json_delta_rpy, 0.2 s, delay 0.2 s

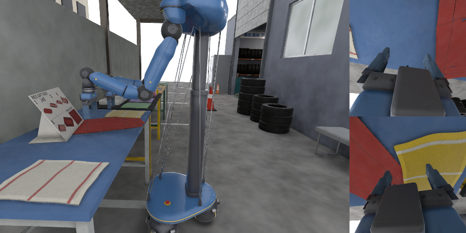R 575 -275 894, 0 0 -100, 0 -100 0, 94. L 527 258 959, 0 0 -100, 0 -100 0, 94. Base. Camera 88 1291 1232, -3 -97 -26, -100 3 3

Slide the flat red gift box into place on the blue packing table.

{"base": {"forward": 0.0, "left": 43.7, "turn_left": 0.0}}
